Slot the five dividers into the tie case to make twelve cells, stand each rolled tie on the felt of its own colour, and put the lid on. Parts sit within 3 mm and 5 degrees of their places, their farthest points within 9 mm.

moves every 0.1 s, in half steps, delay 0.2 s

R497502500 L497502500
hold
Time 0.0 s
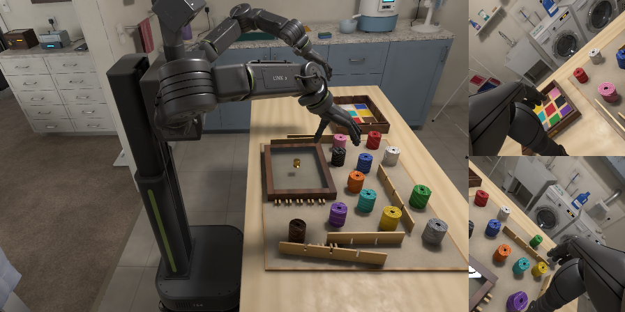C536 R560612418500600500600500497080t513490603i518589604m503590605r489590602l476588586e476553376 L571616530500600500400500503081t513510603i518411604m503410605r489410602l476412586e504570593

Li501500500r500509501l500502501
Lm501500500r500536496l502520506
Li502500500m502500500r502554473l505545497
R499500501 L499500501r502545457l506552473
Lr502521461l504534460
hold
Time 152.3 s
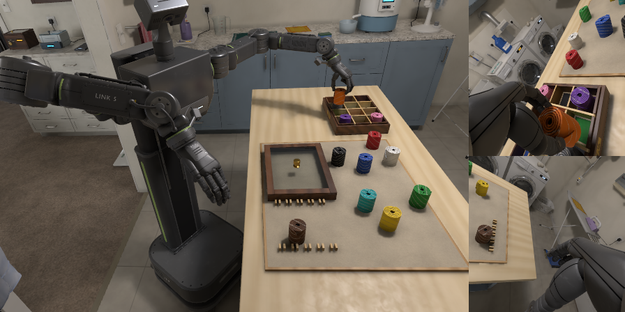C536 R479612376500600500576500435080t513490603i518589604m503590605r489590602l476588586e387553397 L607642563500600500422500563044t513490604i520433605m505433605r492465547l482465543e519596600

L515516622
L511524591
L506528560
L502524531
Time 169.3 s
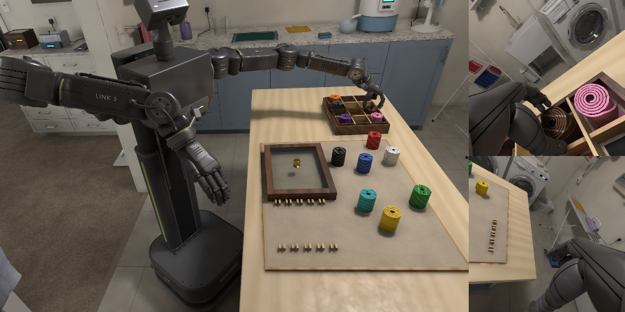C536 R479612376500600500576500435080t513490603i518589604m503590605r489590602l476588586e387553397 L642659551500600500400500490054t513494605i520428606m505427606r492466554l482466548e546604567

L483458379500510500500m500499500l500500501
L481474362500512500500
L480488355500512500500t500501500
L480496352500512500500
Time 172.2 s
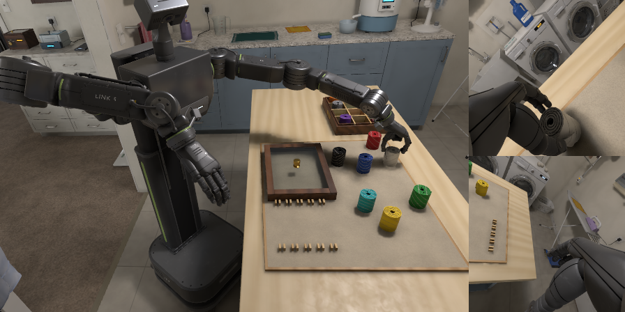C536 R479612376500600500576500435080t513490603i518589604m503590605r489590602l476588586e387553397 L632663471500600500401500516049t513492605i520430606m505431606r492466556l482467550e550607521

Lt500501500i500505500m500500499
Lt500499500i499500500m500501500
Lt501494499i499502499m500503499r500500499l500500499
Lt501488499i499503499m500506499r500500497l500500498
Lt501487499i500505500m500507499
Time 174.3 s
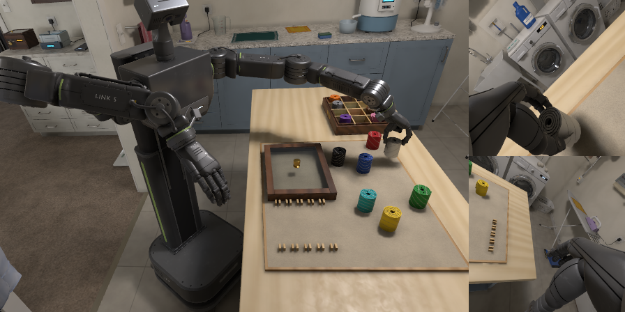C536 R479612376500600500576500435080t513490603i518589604m503590605r489590602l476588586e387553397 L632650475500600500401500515044t512490605i520434605m505434606r492466548l482466544e552600531

L490474651499480501500
L491488655499480501500
L491496658499480501500
L490500657500480500500
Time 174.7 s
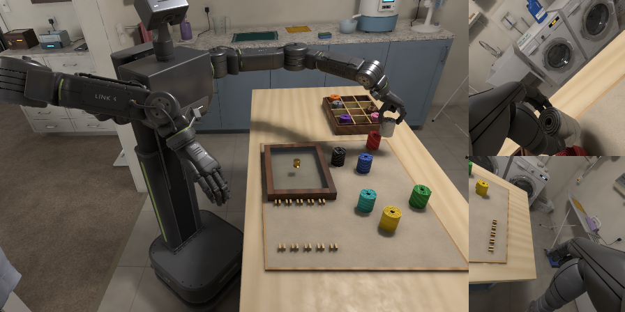C536 R479612376500600500576500435080t513490603i518589604m503590605r489590602l476588586e387553397 L631642494500600500400500506044t512490605i520434605m505434606r491465547l482465543e551597550

L490500657501480501500
L490500657501480501500
L490500657501480501500
L490502657500480500500
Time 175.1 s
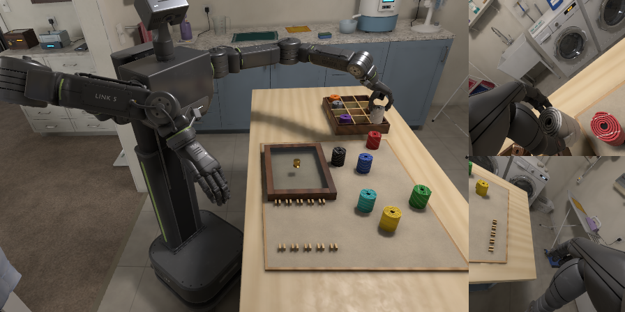C536 R479612376500600500576500435080t513490603i518589604m503590605r489590602l476588586e387553397 L630642518500600500400500496044t512490605i520434605m505434606r491465547l482465543e546597567

L490502657500480500500
L490500657500480500500
L490500657500480500500
L490500657500482500500
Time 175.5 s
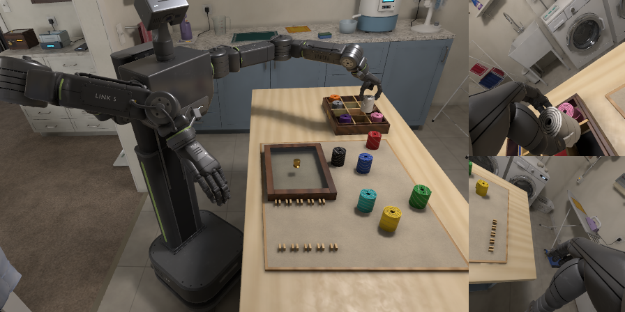C536 R479612376500600500576500435080t513490603i518589604m503590605r489590602l476588586e387553397 L629642541500600500401500485044t512490605i520434605m505434606r491465547l482465543e540597579

L490502657500482500500
L490504654500484500500
L490510643503484500500
L493518624503484500500
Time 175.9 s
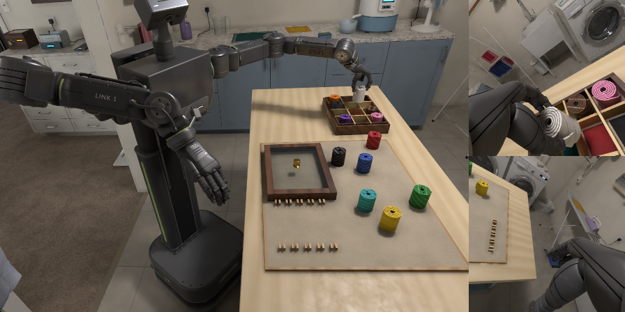C536 R479612376500600500576500435080t513490603i518589604m503590605r489590602l476588586e387553397 L628642565500600499403500476044t512490605i520434605m505434606r491465547l482465543e533597587

L492526592503484500500
L495528562500486500500
L497522532
hold
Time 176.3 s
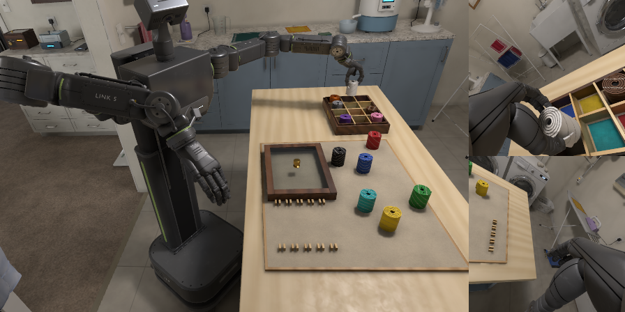C536 R479612376500600500576500435080t513490603i518589604m503590605r489590602l476588586e387553397 L627644583500600500405500468044t512490605i520434605m505434606r491465547l482465543e531597590

L497506506
hold
hold
hold
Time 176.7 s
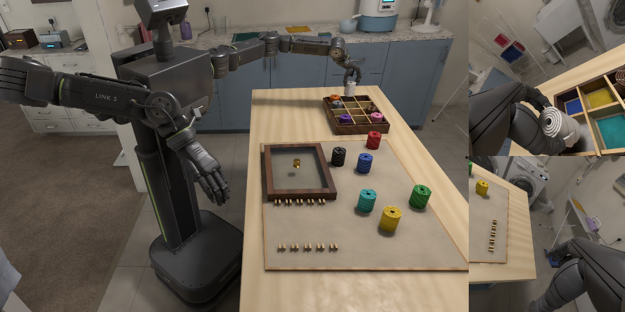C536 R479612376500600500576500435080t513490603i518589604m503590605r489590602l476588586e387553397 L627647586500600500406500465044t512490605i520434605m505434606r491465547l482465543e531597591

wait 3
L499500499
hold
hold
L497514500
L499530501
L499552501
L499568501
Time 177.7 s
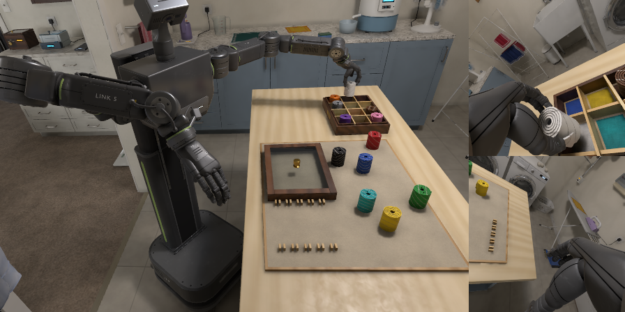C536 R479612376500600500576500435080t513490603i518589604m503590605r489590602l476588586e387553397 L627647585500600500406500465044t512490605i520434605m505434606r491465547l482465543e531597590

L500572500
L497566500
L497552500
L497538500t499490499i500504500m500505499r500499500
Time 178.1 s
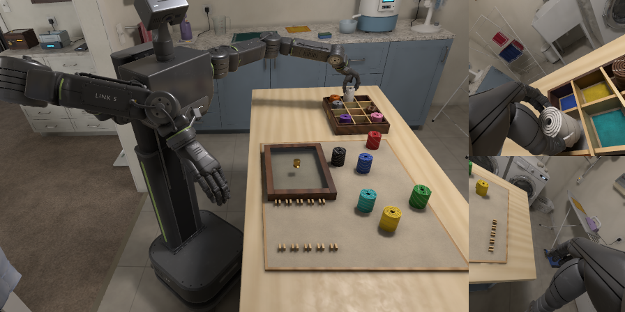C536 R479612376500600500576500435080t513490603i518589604m503590605r489590602l476588586e387553397 L627656585500600500406500465044t512490605i520434605m505434606r491465547l482465543e532599589

L497526500t500497500i500501500m500502500
Lt500501500i500499500m500499500r500501500
L499508501t500501500i500499500m500499500r500501500
Lt500502500i500498500m500498500
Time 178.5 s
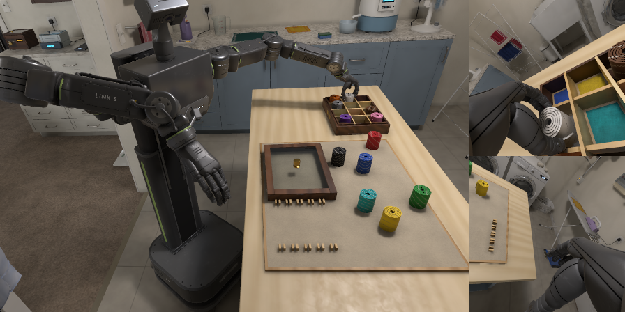C536 R479612376500600500576500435080t513490603i518589604m503590605r489590602l476588586e387553397 L627663585500600500406500465045t512491605i520433605m505433606r491464547l482465543e533600588

Lt500502500i500497500m500498500
Lt500504500i500496500m500496500
Lt500503500i500496500m500496500r500500501l500500501
Lt500501500r500501503l500500502
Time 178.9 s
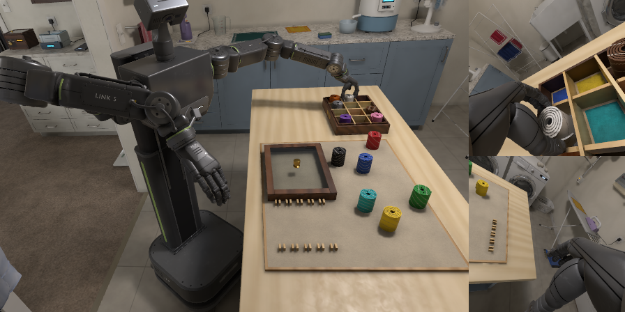C536 R479612376500600500576500435080t513490603i518589604m503590605r489590602l476588586e387553397 L627663586500600500406500465050t512493605i520431605m505431606r491465547l482465543e533600588

L497498500t500499500l500501503
L497484500r500501506l501502505
L496468496l500501503
L490448477500504500500l500500502
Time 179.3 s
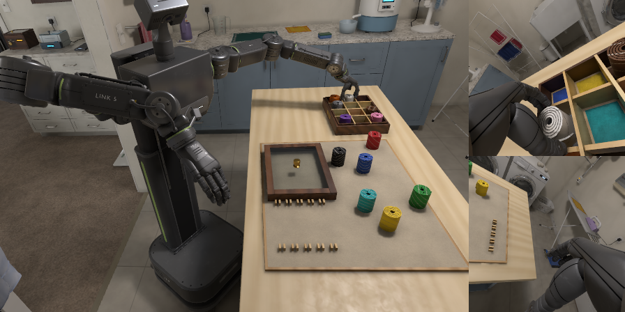C536 R479612376500600500576500435080t513490603i518589604m503590605r489590602l476588586e387553397 L627663586500600500406500465055t512495605i520428605m505428606r491466550l482466545e533600588

L482434454500510500500r500500502l500500501
L469438420500520500500l500500501
L459450394500530500500
L451468374500534500500l501500501
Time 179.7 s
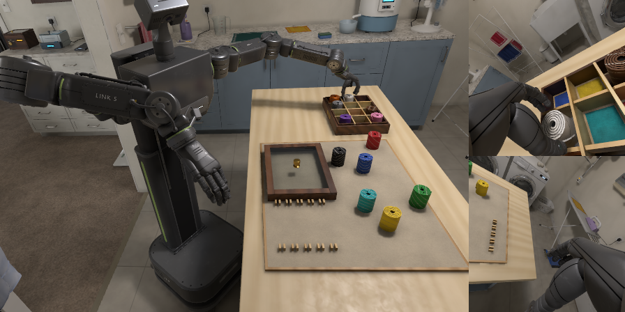C536 R479612376500600500576500435080t513490603i518589604m503590605r489590602l476588586e388553397 L626656582500600500405500467054t512495605i520428605m505427606r491467555l482467548e530598591

L447482364500536500500i500499500
L444492358500536500500
L443498356500536500500m500499500l500500501
L442502355499538501500
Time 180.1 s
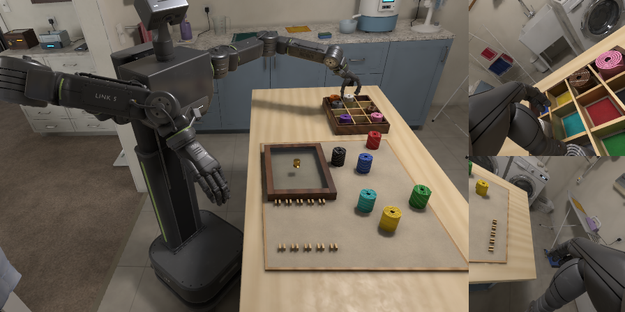C536 R479612376500600500576500435080t513490603i518589604m503590605r489590602l476588586e388553397 L619651564500600501401500484055t512495605i520427605m505427606r491467555l482467549e528597593

L442502355499538501500
L442502355499538501500
L443502356499538501500t500501500
L443502356499538501500
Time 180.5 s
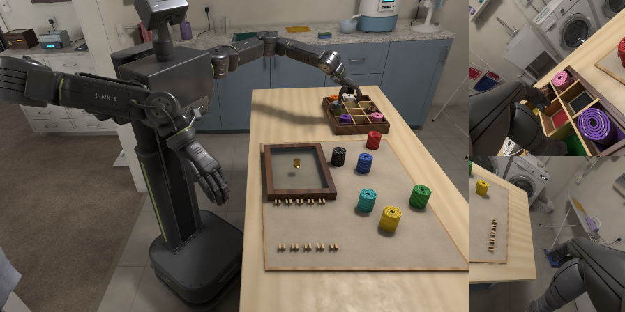C536 R479612376500600500576500435080t513490603i518589604m503590605r489590602l476588586e388553397 L611650542500600501400500503055t512495605i520427605m505427606r492467555l482467550e530597591

L443502356499538501500
L443502356499538501500
L443500356497538500500i500499500m500499500e543508446
L443502356500538500500e545506437
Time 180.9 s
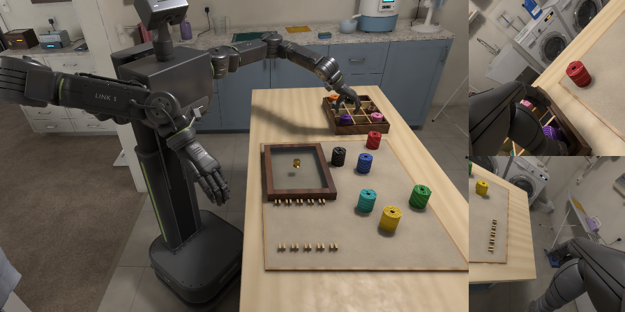C536 R479612376500600500576500435080t513490603i518589604m503590605r489590602l476588586e388553397 L603651523500600501402500520056t512495605i520427605m505427606r492467555l482467550e534599587

L444500358500536500500
L444502358500534500500
L446504359497532500500
L450512372497530500500
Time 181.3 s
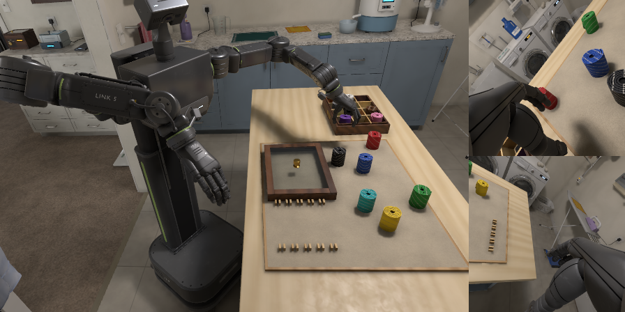C536 R479612376500600500576500435080t513490603i518589604m503590605r489590602l476588586e388553397 L594651498500600501409500541057t512495605i520426605m505426606r492467555l482467550e542601575

L456518388497530500500
L466526419500528500500
L478528447500526500500
L487524474500518500500
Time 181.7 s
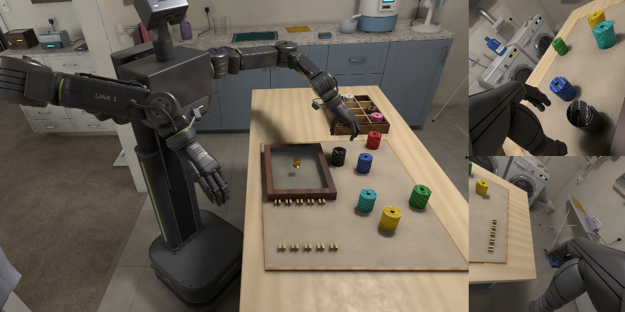C536 R479612376500600500576500435080t513490603i518589604m503590605r489590602l476588586e387553397 L587652479500600500416500555057t512495605i520426605m505426606r492467555l482467550e547603564

L493514490
hold
hold
hold
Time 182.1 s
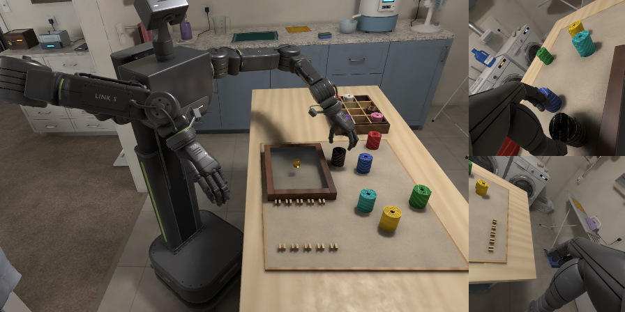C536 R479612376500600500576500435080t513490603i518589604m503590605r489590602l476588586e387553397 L585655474500600500422500562057t512495605i520426605m505426606r492467555l482467550e548604562

L503496492
L508490482
L517490465e513490464
L523494454e515496451
L524504456e513498452
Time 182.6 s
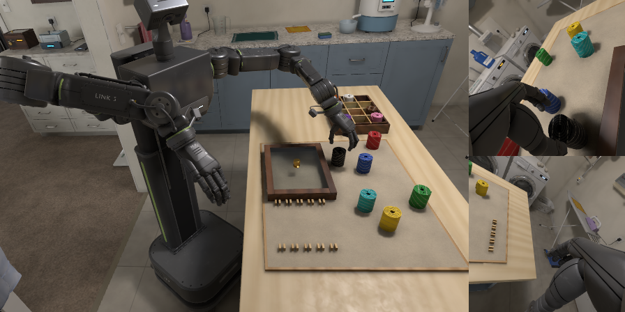C536 R479612376500600500576500435080t513490603i518589604m503590605r489590602l476588586e387553397 L586655473500600500422500563057t512495605i520426605m505426606r492467555l482467550e549604560

L518512467
L509512481
hold
L500504497
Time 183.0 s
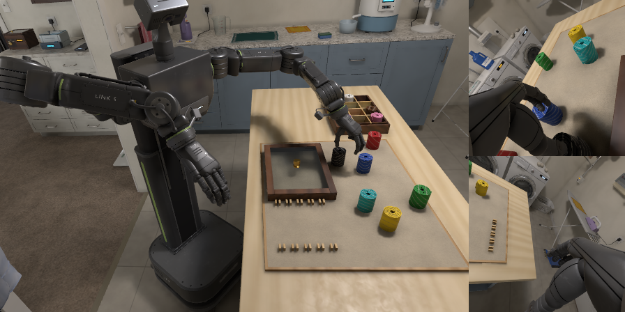C536 R479612376500600500576500435080t513490603i518589604m503590605r489590602l476588586e387553397 L589655466500600501422499563057t512495605i520426605m505426606r492467555l482467550e550604553

hold
hold
hold
hold
L494494508
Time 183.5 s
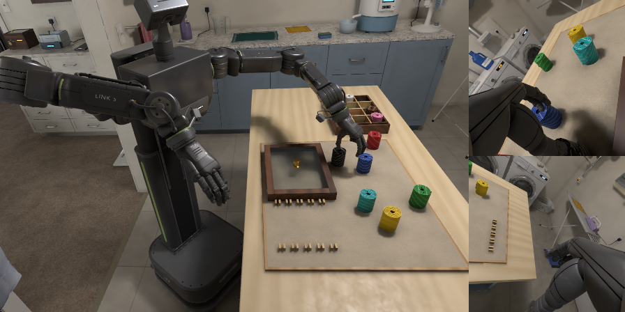C536 R479612376500600500576500435080t513490603i518589604m503590605r489590602l476588586e387553397 L590656466500600500422500563057t512495605i520426605m505426606r492467555l482467550e550604553

L489488518
L482486536
L476492550
L476504550
L480512540500502500500
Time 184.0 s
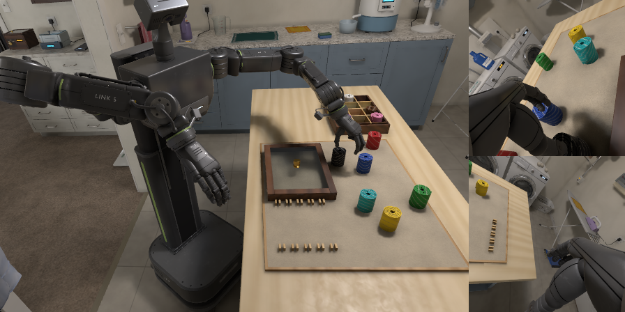C536 R479612376500600500576500435080t513490603i518589604m503590605r489590602l476588586e387553397 L588654469500600500422500563057t512495605i520426605m505426606r492467555l482467550e549604557

L488512525
L492510512
hold
hold
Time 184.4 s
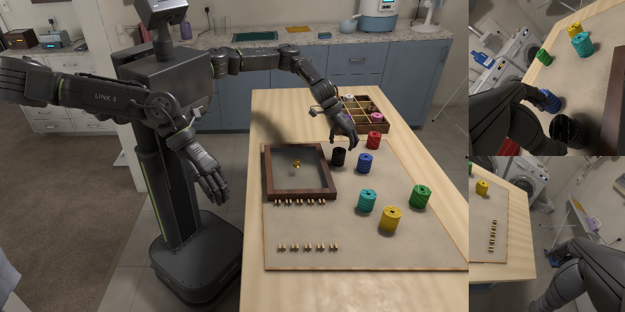C536 R479612376500600500576500435080t513490603i518589604m503590605r489590602l476588586e387553397 L585655474500600500422500563057t512495605i520426605m505426606r492467555l482467550e548604562

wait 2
L503494494
L508488485
L517488465
L522494453
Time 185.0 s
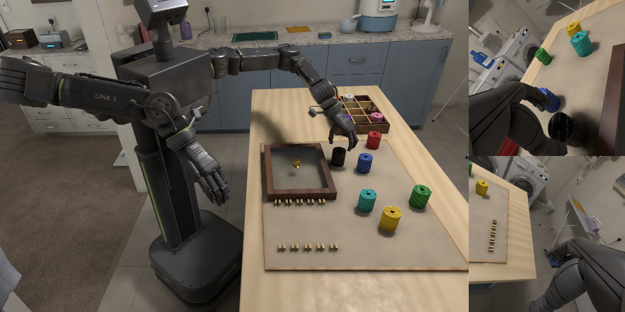C536 R479612376500600500576500435080t513490603i518589604m503590605r489590602l476588586e387553397 L585655474500600500422500563057t512495605i520426605m505426606r492467555l482467550e548604561

L523504454
L517512465
L511512479
hold
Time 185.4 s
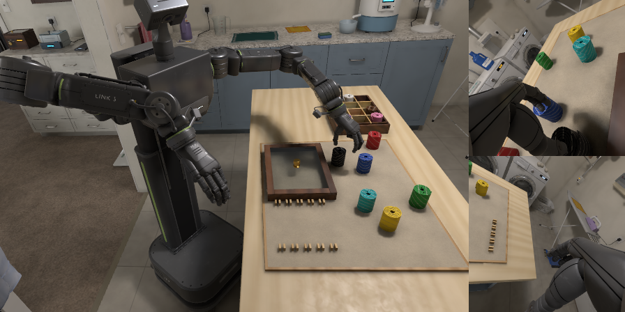C536 R479612376500600500576500435080t513490603i518589604m503590605r489590602l476588586e387553397 L589654468500600500423500563057t512495605i520426605m505426606r492467555l482467550e550604554

L500504497
hold
hold
L499502501500514500500
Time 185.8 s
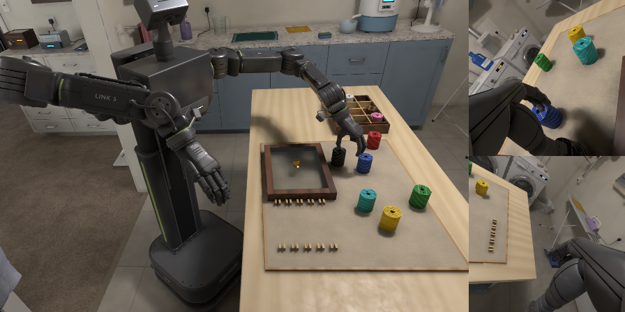C536 R479612376500600500576500435080t513490603i518589604m503590605r489590602l476588586e387553397 L590656466500600500422500563057t512495605i520426605m505426606r492467555l482467550e550605553

L499502501500528500500
L499504501500542500500
L499504501499546499500
L499506501497544500500
L501510501497538500500
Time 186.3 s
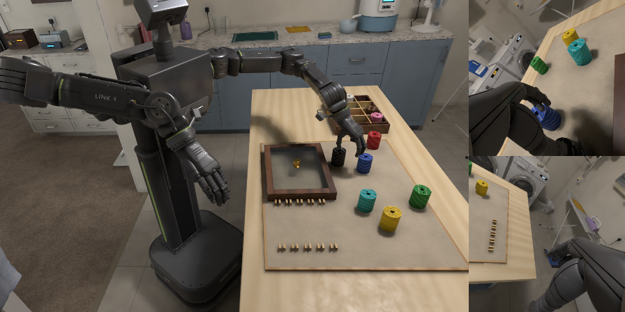C536 R479612376500600500576500435080t513490603i518589604m503590605r489590602l476588586e387553397 L590656466500600501430499571057t512495605i520426605m505426606r492467555l482467550e550605554

L499522501500526500500e500498500
L499534501t500498500i500502500m500503500
L497538500500506500500t500496500i500504500m500505500
L499536501i500504500
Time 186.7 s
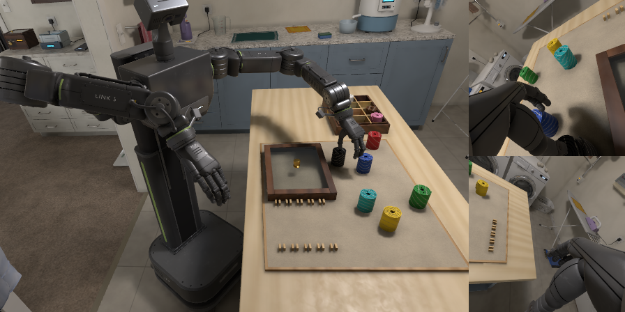C536 R479612376500600500576500435080t513490603i518589604m503590605r489590602l476588586e387553397 L590658466500600500447500585057t512495605i520426605m505426606r492467555l482467550e550605554

Li500505500m500505500
Lt501495500i500505500m500506500
Lt502494501i500505500
Lt502494501i500505500m500506500
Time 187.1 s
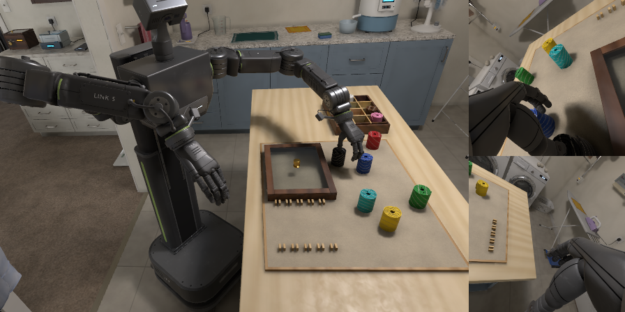C536 R478612376500600500576500435080t513490603i518589604m503590605r489590602l476588586e387553397 L589660465500600500448500586051t511495604i520431605m505432606r492467555l482467550e550606553

L501528504i500505500m500506500
Li500506500m500506500
Lt502494500i500506500m500506499
Li500506500m500506499
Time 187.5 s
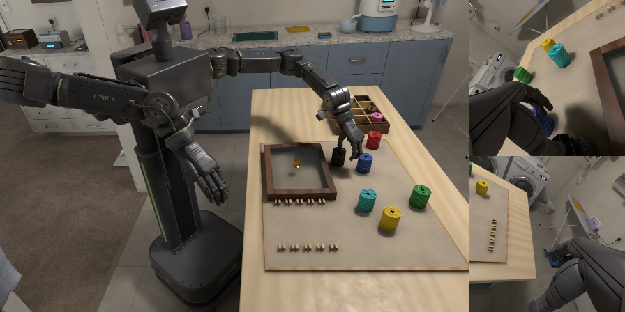C536 R479612376500600500576500435080t513490603i518589604m503590605r489590602l476588586e387553397 L589660465499600501449498586044t511494604i520437606m505439606r492467555l482467550e550606553

Li500506500m500506500
Lt502493501i500506500m500505500
Lt502492501i500506500m500505500
Li500506500m500505500
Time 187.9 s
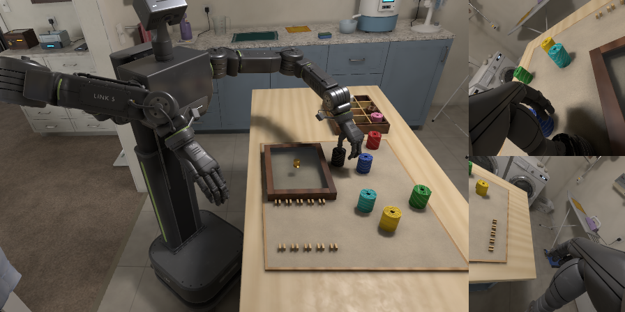C536 R479612376500600500576500435080t513490603i518589604m503590605r489590602l476588586e388553397 L589660466499600502449498586036t511494604i520445606m505446605r492467555l482467550e550606553

Li500506500m500505500
Lt502492501i500506500m500505500
Lt502491501i499507500m500505500
Lt502491500m500505500
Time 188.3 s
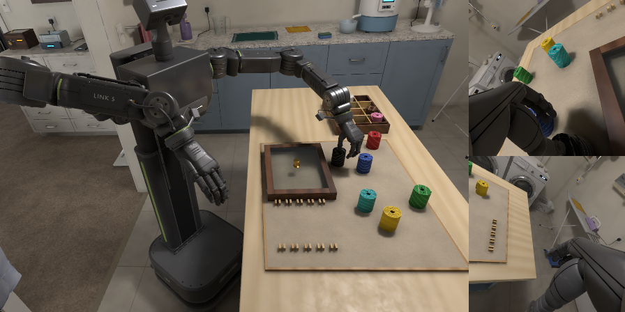C536 R479612376500600500576500435080t513490603i518589604m503590605r489590602l476588586e387553397 L589660466499600502449498586029t511494604i520452606m505452605r492467555l482467550e550606553

hold
Lt502490500i500502499
hold
Lt502489501
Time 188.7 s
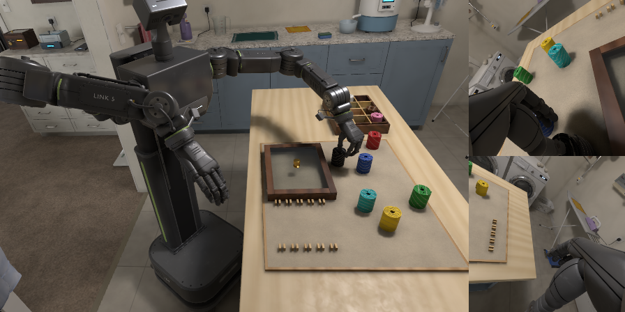C536 R478612376500600500576500435080t513490603i518589604m503590605r489590602l476588586e387553397 L589660466499600502449498586023t511493604i520458606m505458605r492467555l482467550e550606553

hold
Lt502488500
Lt502486500
hold
Lt502486500
Lt502485500
hold
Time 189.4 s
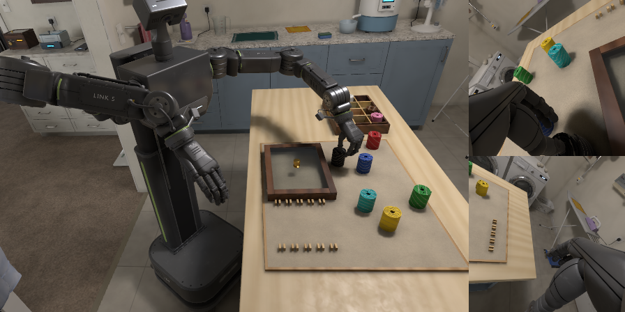C536 R478612376500600500576500435080t513490603i518589604m503590605r489590602l476588586e387553397 L589660466499600502448498586021t510492605i520458605m505458605r492467555l482467550e550605553

Lt502484499
Lt502483499
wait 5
Lt502487499m500501500
Lt503482498i499502499m500503498r500500499l500500499
Lt503477497i499504498m499505497r500500498l500500498
Lt503475496i499504498m499505497r500500497l501500498
Li499503499l501500498
Lr500500498l501500498
Lr500500498
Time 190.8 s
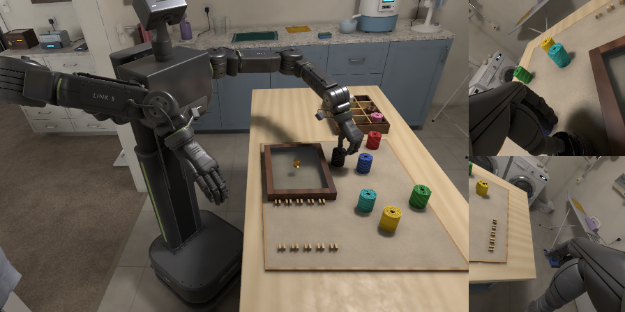C536 R478612376500600500576500435080t513490603i518589604m503590605r489590602l476588586e388553397 L589660466499600502448498586015t511490605i519462603m504463602r492467553l482467548e550605553

Lr500500498l500500498
Lt503476496i500501500r500500498l500500498
Lr500500498
Lr500499498l500499498
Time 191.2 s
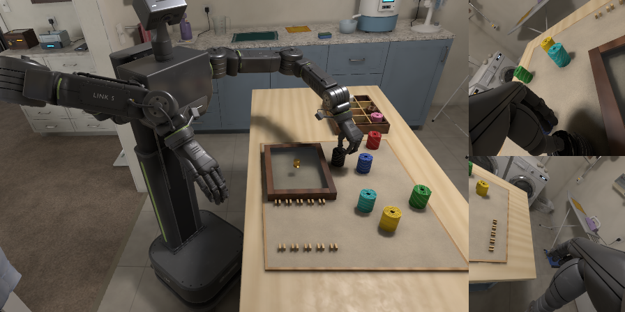C536 R478612376500600500576500435080t513490603i518589604m503590605r489590602l476588586e387553397 L589660466499600502448498586011t511487604i518463603m504464602r492467551l482467546e550605553

Lt502488498r500499498
L503524503t500498501
Lt499503502i500499500m501496502r500499500
L498518507t499516504i502486502m501484504r500500502l500500501
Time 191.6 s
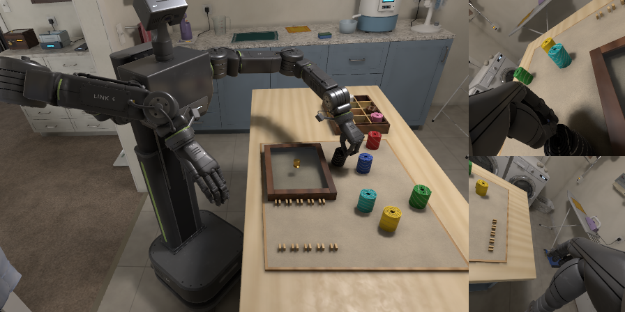C536 R479612376500600500576500434080t513490603i518589604m503590605r489590602l476588586e387553397 L590661465500600500449500586000t514466600i519460605m504464601r492466548l482466544e550606553

L498516507t499526505i501475502m501469505r500500504l500501504
L500514506t499529504i500472500m501467504
L500514506t497533503i499482499
L500516506t497532501i499488498m500488499r500500502
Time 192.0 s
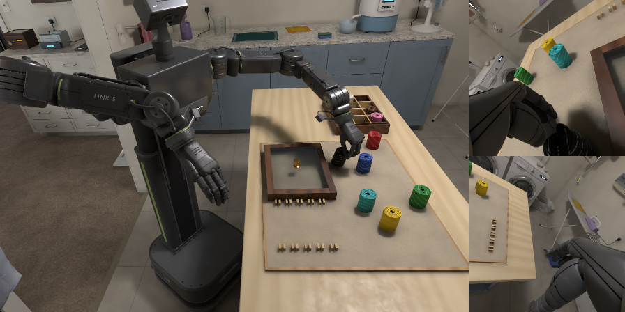C536 R479612376500600500576500434080t513490603i518589604m503590605r489590602l476588586e387553397 L590660465500600499449501586014t516469601i521442607m505443606r492466551l482466546e550606554

Lt499531499l500500501
Lt499528498r500500502l500500501
L498516507t500524497r500500502l500500501
L498514507l500500501
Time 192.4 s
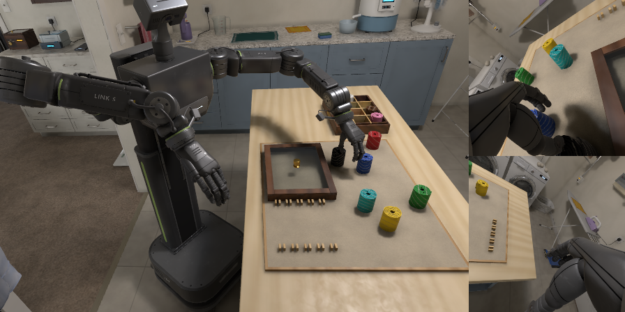C536 R479612376500600500576500435080t513490603i518589604m503590605r489590602l476588586e387553397 L590660465500600500449500586056t512495604i520426605m506426605r492466553l482467548e550606553

Lt502507498
L498506504t501499501r500500501l501500501
L498498504t501494502
L498488504t500491502
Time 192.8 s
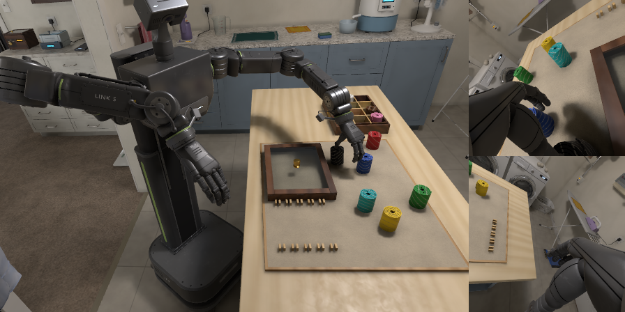C536 R479612376500600500576500435080t513490603i518589604m503590605r489590602l476588586e387553397 L590661466499600501448499586077t513515600i520426605m506426605r492466555l482467549e550606554

L497480506t500490502
L494470511t500489501
L486472524t500489502
L477480540
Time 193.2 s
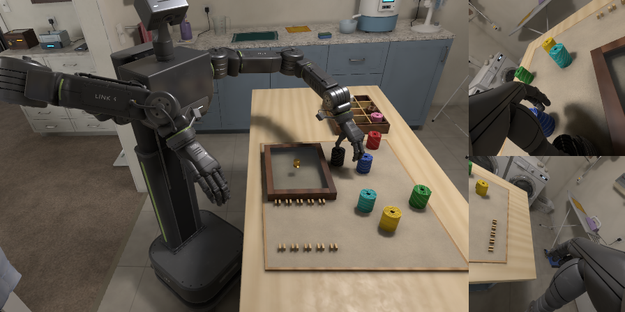C536 R479612376500600500576500435080t513490603i518589604m503590605r489590602l476588586e387553397 L590659466500600500448500586067t513506603i520426605m506426605r492466556l482467550e550605555

L474492549
L474498546
L480502535
hold
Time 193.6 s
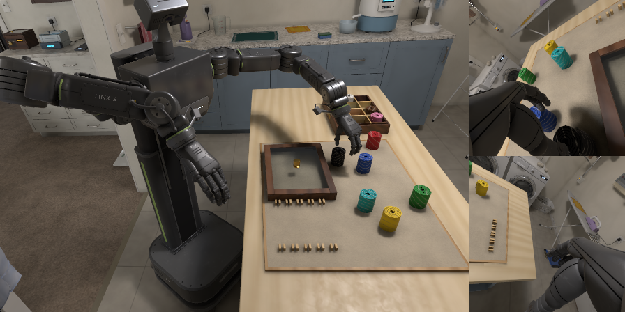C536 R479612376500600500576500435080t513490603i518589604m503590605r489590602l476588586e387553397 L587656471500600500448500586058t513497604i520426605m506426605r492466556l482467550e548604562

hold
hold
hold
hold
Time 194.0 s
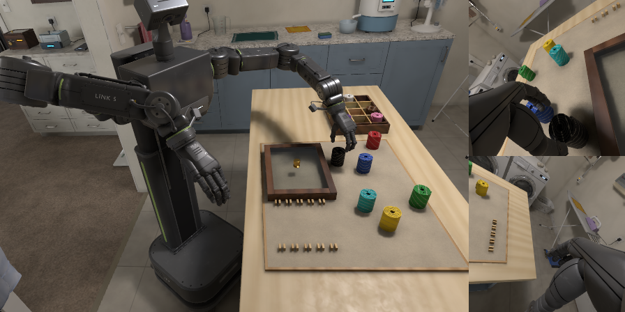C536 R479612376500600500576500435080t513490603i518589604m503590605r489590602l476588586e387553397 L585656474500600500448500586058t513496605i520426605m506426605r492466556l482467550e547604564

hold
L500502503
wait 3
L498512504
L497522506
L497534506
L497538506t500498500i500504500m500503500
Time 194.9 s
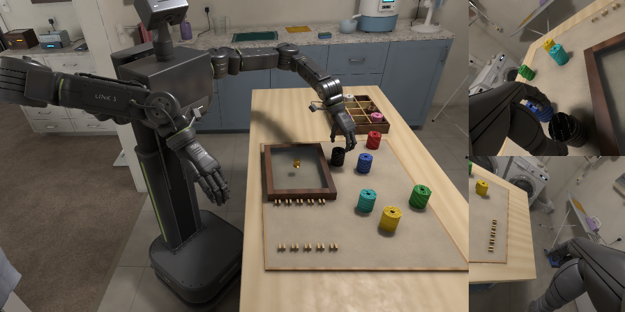C536 R479612376500600500576500435080t513490603i518589604m503590605r489590602l476588586e387553397 L585656475500600500448500586058t513496605i520426605m506426605r492466556l482467550e547604564

L497536503t500495500i500506500m500505500
L499530501i500506500m500505500
Lt500495500i500501500m500505500
Lt500496500i500499500m500505500
